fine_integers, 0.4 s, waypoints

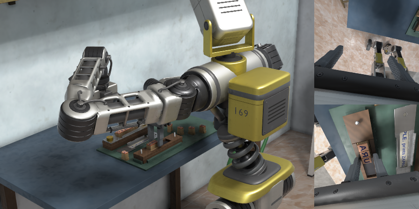R 395 -52 56, 1 0 -100, 100 1 1, 32. L 287 295 272, 0 0 -100, 0 -100 0, 110. Base. Camera -811 1214 895, 64 -68 -37, -74 -68 -3
39466,-5167,5643,22052,22277,37,3168,28679,29523,27197,31414,4,0,11000,0,0,0

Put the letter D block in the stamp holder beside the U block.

41883,-10103,8389,25231,18572,43,3168,28691,29522,27173,31415,3,2,11000,-26,-3,0
